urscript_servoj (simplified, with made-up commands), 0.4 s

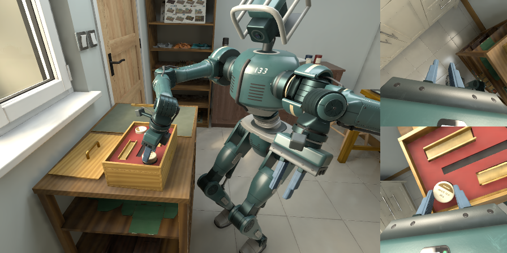R joints 86 6 -88 72 -113 99 115, 544 -26 127, 23 -26 -94, -76 -65 0, 48. L joints 109 90 -93 126 -93 86 -143, 384 380 217, 34 1 -94, 1 -100 -1, 26. Torso joints 325. Base. Camera 761 559 578, -49 -73 -49, -84 55 1
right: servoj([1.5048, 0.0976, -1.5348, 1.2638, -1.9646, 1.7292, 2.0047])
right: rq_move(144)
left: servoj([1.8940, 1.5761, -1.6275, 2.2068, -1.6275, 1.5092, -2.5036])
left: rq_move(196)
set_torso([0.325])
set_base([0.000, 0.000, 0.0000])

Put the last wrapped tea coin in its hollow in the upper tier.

right: servoj([1.5028, 0.1003, -1.5352, 1.2727, -1.9651, 1.7305, 2.0104])
right: rq_move(166)
set_base([0.000, 0.000, -0.0004])
